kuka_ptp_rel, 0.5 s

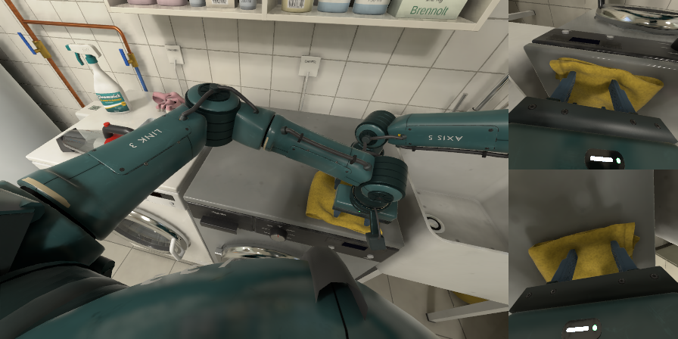R joints 103 23 -124 88 -83 66 65, 508 -138 27, 7 -11 -99, -6 -99 11, 62. L joints 86 -6 -103 87 72 -72 93, 411 -139 27, 25 -12 -96, 9 99 -10, 62. Torso joints 390. Base. Head 18 47. Camera 105 24 468, 65 21 -74, 31 -95 0

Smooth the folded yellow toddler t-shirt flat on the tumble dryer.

R: PTP_REL {A1 0.06, A2 1.75, A3 0.10, A4 0.60, A5 0.12, A6 -0.50, A7 -1.13}
R: GRIP(74.0)
L: PTP_REL {A1 0.03, A2 -2.00, A3 0.07, A4 -2.14, A5 0.36, A6 -0.90, A7 -0.36}
L: GRIP(73.6)
